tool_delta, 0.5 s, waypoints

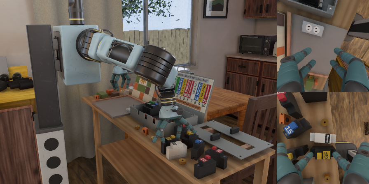R 130 433 883, 11 97 -24, -92 1 -40, 112, tips 19 -92 115, 19 92 115, -19 34 131, -19 -34 131. L -112 350 1408, 0 100 0, -70 0 -72, 56, tips 19 35 131, 19 -36 131, -19 -27 132, -19 27 131. Base. Camera 497, 0 26 96, 100 2 0

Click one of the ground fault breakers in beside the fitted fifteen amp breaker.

Rt500500499i500499500m500486500r500514500 L500500500500500500469t500484497i500520496m500513496r500486496
